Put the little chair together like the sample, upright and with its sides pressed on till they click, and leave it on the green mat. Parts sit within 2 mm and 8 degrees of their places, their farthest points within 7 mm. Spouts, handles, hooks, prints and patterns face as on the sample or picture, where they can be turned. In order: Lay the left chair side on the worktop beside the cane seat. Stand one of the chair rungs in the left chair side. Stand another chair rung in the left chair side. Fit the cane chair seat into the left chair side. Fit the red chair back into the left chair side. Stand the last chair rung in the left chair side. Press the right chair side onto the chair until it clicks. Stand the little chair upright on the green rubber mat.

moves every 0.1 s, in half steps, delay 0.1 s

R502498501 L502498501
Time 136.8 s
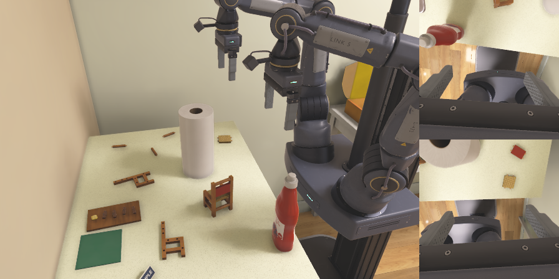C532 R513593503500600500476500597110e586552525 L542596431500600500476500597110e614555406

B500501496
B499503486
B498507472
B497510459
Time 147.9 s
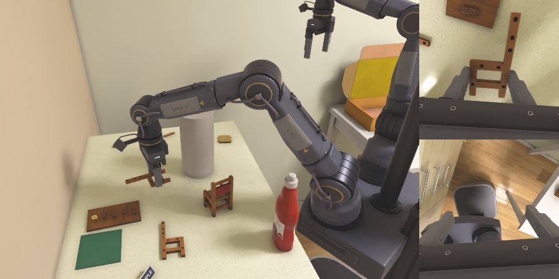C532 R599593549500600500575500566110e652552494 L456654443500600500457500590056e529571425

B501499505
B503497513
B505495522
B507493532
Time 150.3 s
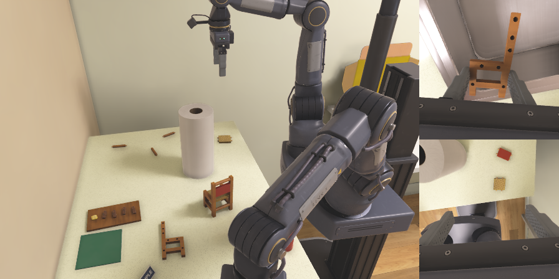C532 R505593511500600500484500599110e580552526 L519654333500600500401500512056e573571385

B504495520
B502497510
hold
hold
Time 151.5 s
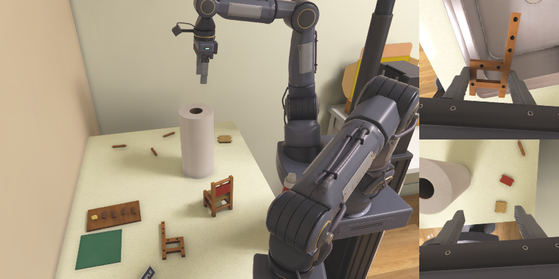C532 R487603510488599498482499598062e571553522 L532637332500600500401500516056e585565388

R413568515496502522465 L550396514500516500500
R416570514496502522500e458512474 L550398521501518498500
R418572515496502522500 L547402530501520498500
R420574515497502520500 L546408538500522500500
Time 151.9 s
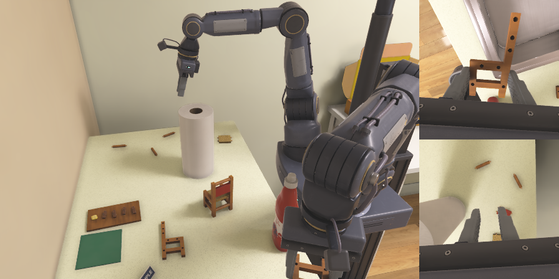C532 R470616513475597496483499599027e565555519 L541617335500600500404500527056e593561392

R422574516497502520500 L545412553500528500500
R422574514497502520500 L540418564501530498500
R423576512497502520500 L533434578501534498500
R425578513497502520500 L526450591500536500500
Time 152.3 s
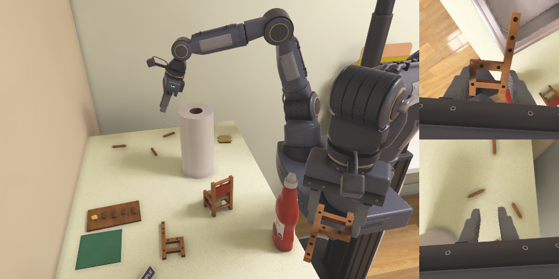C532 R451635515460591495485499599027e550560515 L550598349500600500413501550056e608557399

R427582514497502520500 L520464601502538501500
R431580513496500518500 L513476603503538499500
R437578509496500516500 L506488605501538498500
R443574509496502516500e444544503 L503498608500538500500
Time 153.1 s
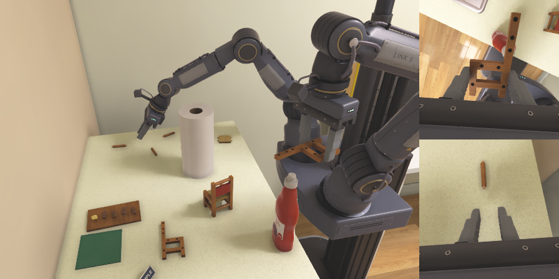C532 R429662519444582493487500599027e530574516 L553593391500600499452501588056e627558402

L493520606503538499500
L489526607502538501500
L488532602500536500500
L485538603502536501500
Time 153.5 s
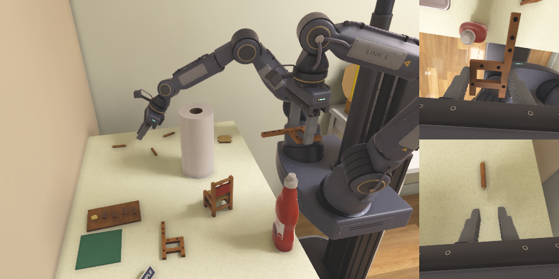C532 R428662519444582493487500599027e529574516 L551598413500600499479501598056e626559401

L481546599502534501500
L477550596502532501500
L474556593502530501500
L473560592502528501500
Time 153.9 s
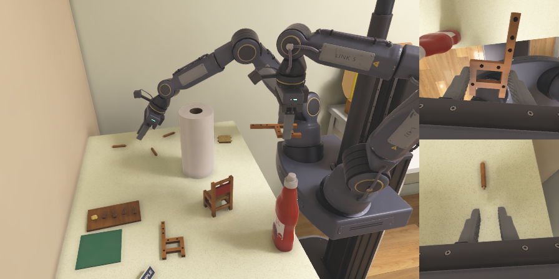C532 R428662519444582493487500599027e529574516 L546610437501600499507501600056e614557400

L472564588502526501500
L471568585502524501500
L467570584502524501500
L466572581502522501500
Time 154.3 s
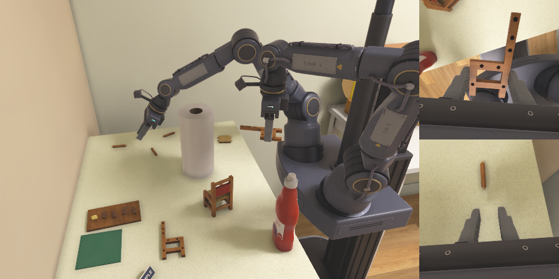C532 R428662519444582493487500599027e529574516 L539625456501600500526500597056e597555405

L467572577502520501500
L465574577501520503500
L464574574501520503500
L465576572502518501500
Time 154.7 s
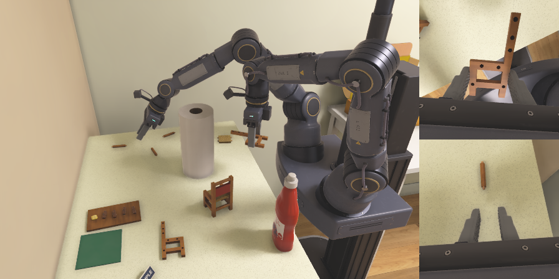C532 R428662519444582493487500599027e529574516 L532641473500600500541500591056e577558414

L463580572500516500500
L463578567499516502500
L466574564501516503500
L472566554502512501500
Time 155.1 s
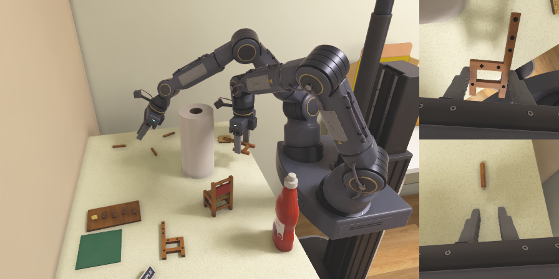C532 R428662519444582492487500599027e529574516 L524658488501600499552500585056e560565427

L480556537502508501500
L486542520502506501500
L495528509
L499520502
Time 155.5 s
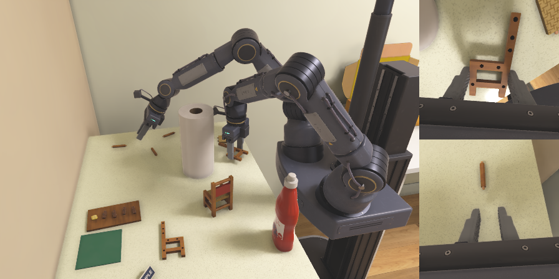C532 R428662519444582492487500599027e529574516 L521668494501600500556500583056e553570434

L501514498
L501508498
L503504499
hold
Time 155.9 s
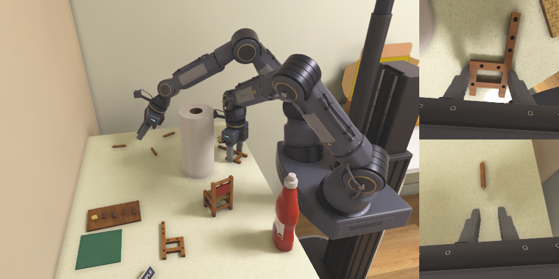C532 R428662519444582492487500599027e529574516 L521670494501600500556500583056e552571434

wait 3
R503496497 L503500497
L504502495
hold
R504498500
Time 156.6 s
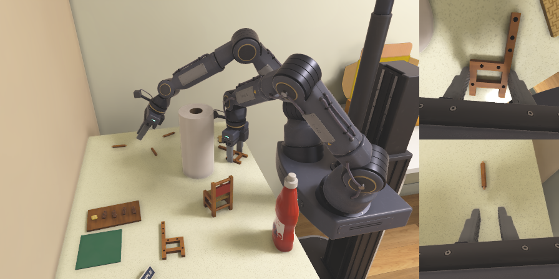C532 R429661519444582492487500599027e530574516 L521670494500600500557500582056e552571434

hold
L503502497500500500513
hold
hold
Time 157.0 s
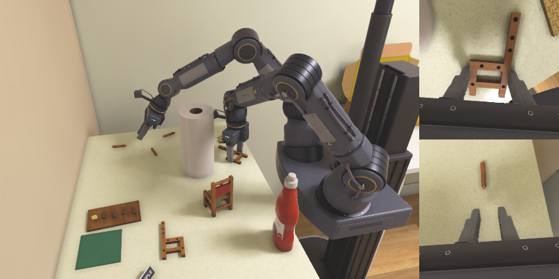C532 R429662519444582492487500599027e530574516 L521670493500600500557500582056e552571434

hold
L501500498
hold
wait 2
L502484494
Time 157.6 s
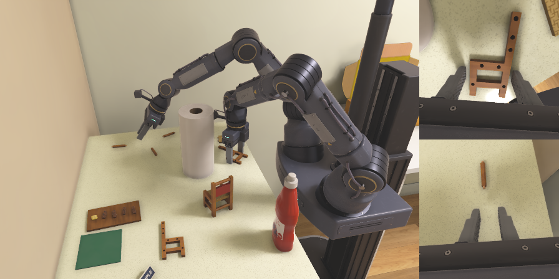C532 R429661519444582492487500599027e530574516 L521671493500600500557500582069e552571434

L504468489
L509454469500500500500
R501496498 L514452443
R491490497 L518464417
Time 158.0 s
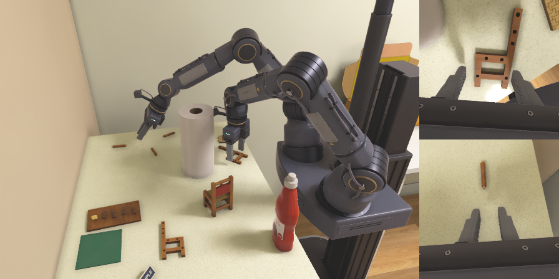C532 R429661519444582492487500599027e530574516 L522663488500600500556500583069e558566427

R477484494 L521482403
R457482489 L522500399
R442482485 L520514405
R439494486 L515520429
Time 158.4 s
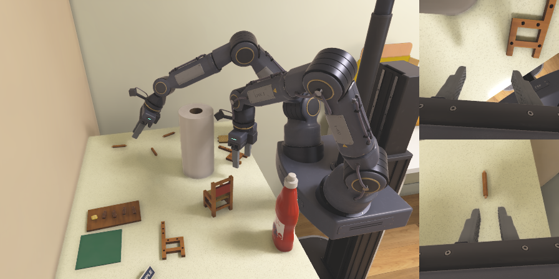C532 R421658517444582493487500599027e525580514 L526661468500600500556500583069e568562413

R446508491499502502500 L511520453
R462514493 L507512475
R481514495
R494508498
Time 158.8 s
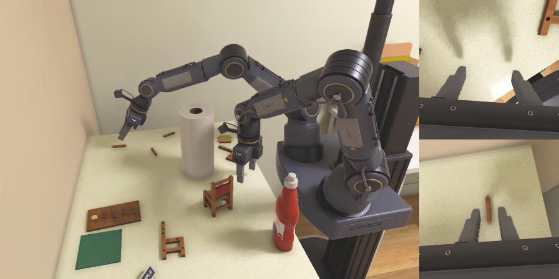C532 R411660515443582493488500599027e519587513 L528664459500600500557500583069e570561410

hold
hold
R503508499
R503520499
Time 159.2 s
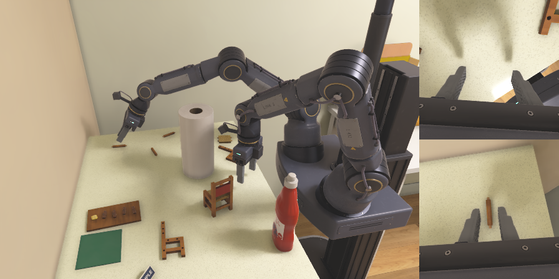C532 R410661515443582493488500599027e518588513 L528664459500600500556500583069e570561410

R503530499
R501530498
R503522499
R502514501
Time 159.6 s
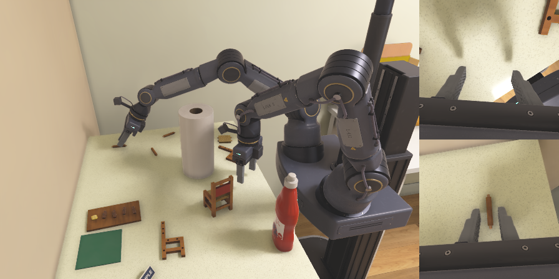C532 R410668514443582493487500599027e516591513 L528664459500600500556500583069e570561410

hold
hold
hold
R503498499500500500473
hold
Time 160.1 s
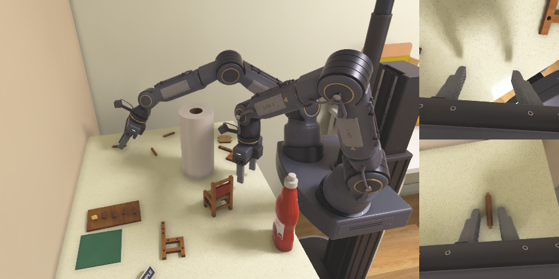C532 R410669515443582493488500599027e516591513 L528664459500600500556500583069e570561410

hold
hold
hold
hold
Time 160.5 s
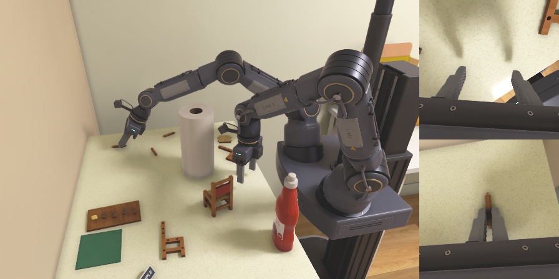C532 R410669514443582493487500599007e516591513 L528664459500600500556500583069e570561410

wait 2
R504486500 L494486498499492502460
R511472500499500497500 L487470495496484505460
R527460497495502492500 L477454492495476509460
R543456492488504485500 L472444490494470511500
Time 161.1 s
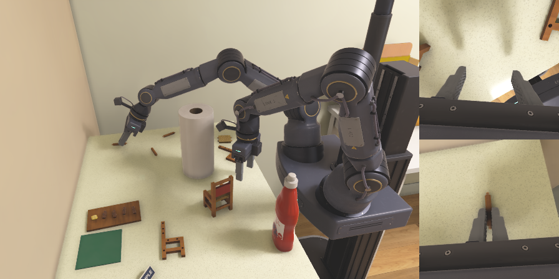C532 R413664514445583492488502599007e518588513 L525659458497600497547504588069e573560411

R564462487484506479500 L469442486496466511500
R580470487482508474500e531462503 L466444488495464513471
R587476485481508470500 L466448488495464513500
R588480486482508468500 L466452488497464514500
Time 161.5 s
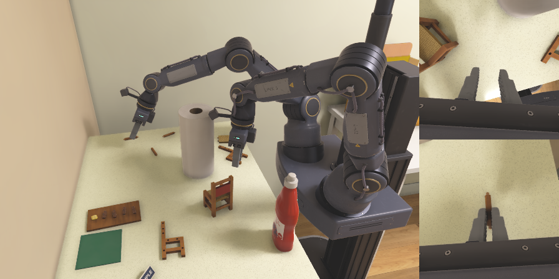C532 R428658511460590483495516599007e525579515 L517647455490599492522510597029e577558412

R590482486483510466500 L464452487497464514500
R590484486483510466500 L467454486497464514500
R591488484485510467500 L466454488498464516500
R591490484485510465500 L464456487498464516500
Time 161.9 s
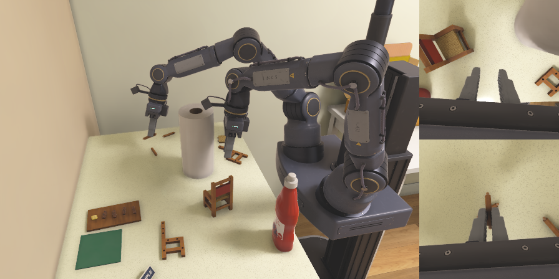C532 R445654509479594474506528596007e530574517 L510638453483598487497512599027e579558413

R590490486487510465500 L466458488500466517500
R588492486487508465500e518484502 L466460488500466517500
R588492486490508464500 L469460486502466518500e492500504
R588492486492510465500 L467466486502466518500
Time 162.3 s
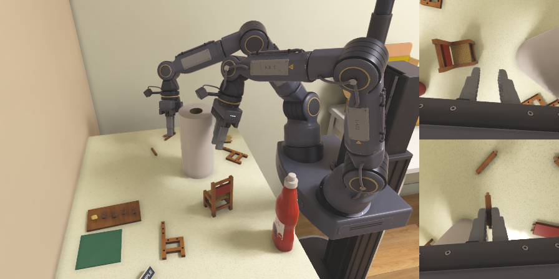C532 R464653506501594466521533592007e536569519 L502629450475595482469510595027e579557415

R588492486492510465500 L467470486502468518500
R590494486492508463500 L469474491503470516500
R590494486492508463500 L476480491503474514500
R588494487494508464500 L483488494502484511500
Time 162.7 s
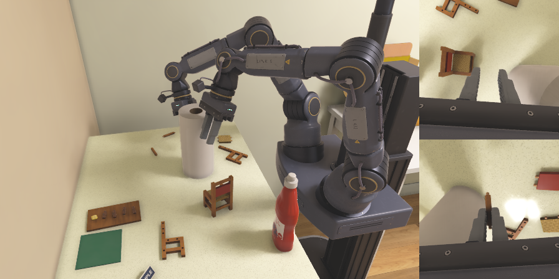C532 R486651502526587459538530587007e541565521 L494622447468592476445502583027e577557417

R590494488497508463500 L493494495502492507500
R590498486499506463500e508496495
R586500487499506463500e505498491
R586502487499506463500e502500494
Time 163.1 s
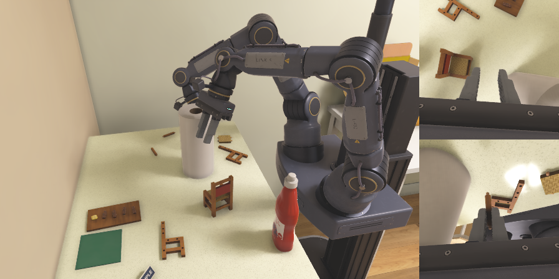C532 R502651500544578456548521585007e543564521 L493622447466591476442500581027e577557417

R588504487499506463500e500500494
R585508489500504464500
R574516491503502469500
R558522492503502475500
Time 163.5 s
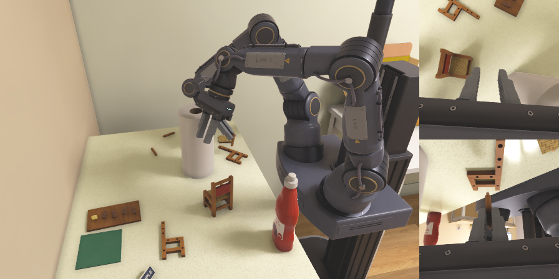C532 R522653497563562454556505583007e543564519 L493622447466591476442500581027e577557417

R538524495502502484500
R520520499501500492500
R508510501
hold
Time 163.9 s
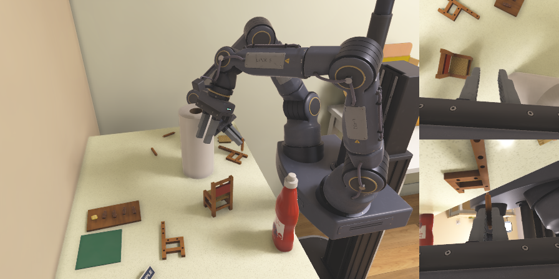C532 R528658497568557454557500582007e540566518 L493622447466591476442500581027e577557417

hold
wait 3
R500500500
hold
hold
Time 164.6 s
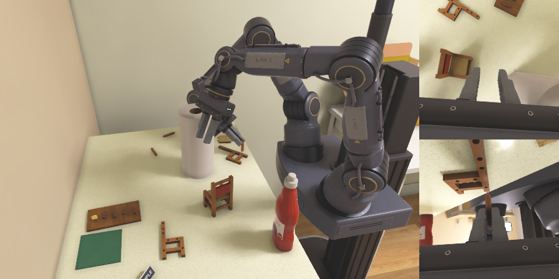C532 R527658497568557454556500583007e540566518 L493622447466591476442500581027e577557417

hold
R503502499498502499500
R503504497
R503506499
R503508499
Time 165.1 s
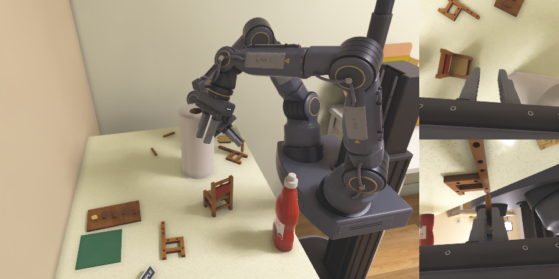C532 R527658497568557453557500582007e539566518 L493622447466591476442500581027e577557417

R500510500
R500510500
R502514501501500503500
R502516501
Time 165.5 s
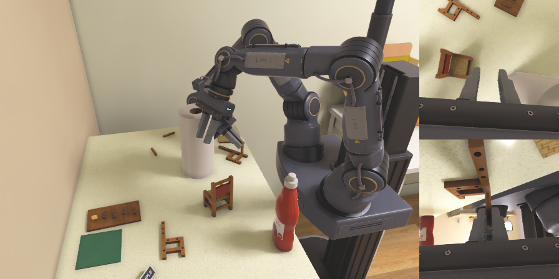C532 R527660496568557453557500582007e538567517 L493622447466591476442500581027e577557417

R502516501503500503500
R502520501504500506500
R502522501
hold
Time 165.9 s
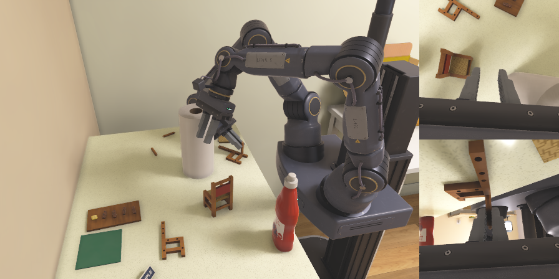C532 R527661496568557453557500582007e537568517 L493622446466591476442500581027e577557417

hold
hold
R502510501503500503510
R502502501
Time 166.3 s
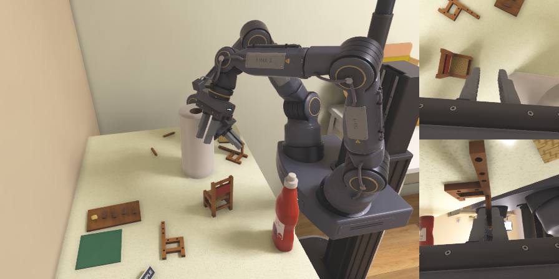C532 R527661496568556453557500582007e537568517 L493622446466591476442500581027e577557417

R502498501501500503500
hold
R504498500501500503500
hold
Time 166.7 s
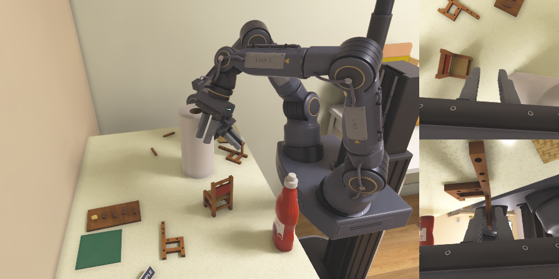C532 R527661496568556453557500582017e537568517 L493622447466591476442500581027e577557417

hold
hold
R497488503 L502480501
R493476506 L502458501
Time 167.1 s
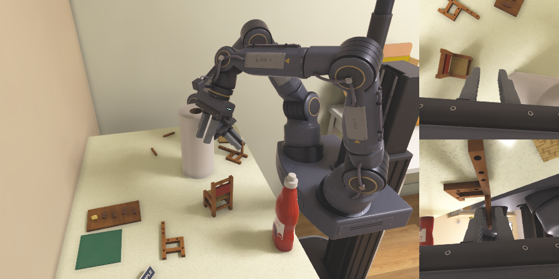C532 R527660497567557453557500582017e538567518 L493620446466591476442500581027e578557417

R490464509 L502432501
R488458510 L503420499
R488464509e510494502 L503428499
R493476506 L502450501
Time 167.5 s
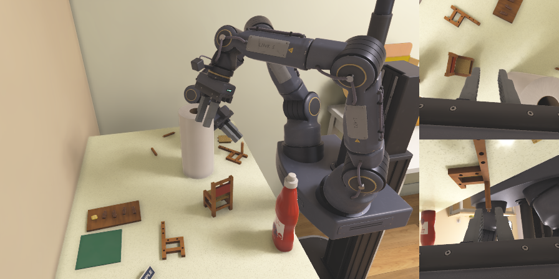C532 R524653499567557453557501582017e541565520 L493606447466591476442500581027e579556417

R497488501 L501474498
hold
hold
L502500501
hold
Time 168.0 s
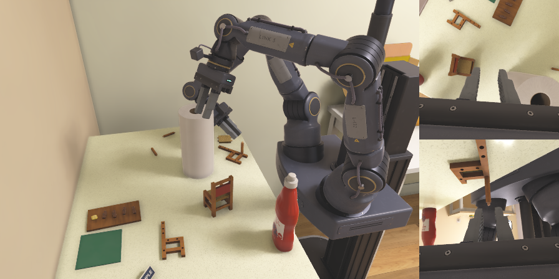C532 R524651499567557453557500582017e542564520 L493602447466591476442500581027e578557418

hold
hold
L502498501
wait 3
B500496500
B500485500
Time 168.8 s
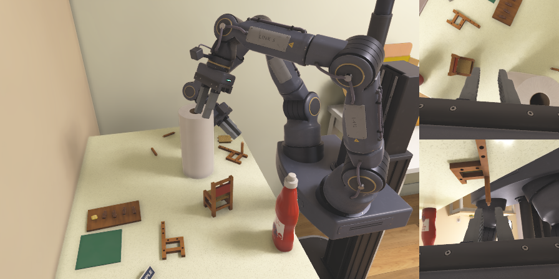C532 R524651499567557453557500582017e541564520 L493602447466591476442500581027e578557419

B499470499
L501498509498500499500 B498457499
B498448499
B498444498
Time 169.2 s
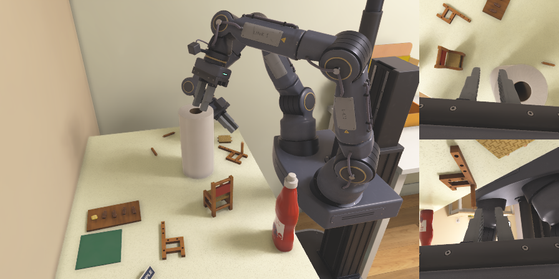C532 R521651517567557453557500582017e539565537 L490602464466591476442500582027e575557436

B499447498
B499454499
B499466499
B499479499
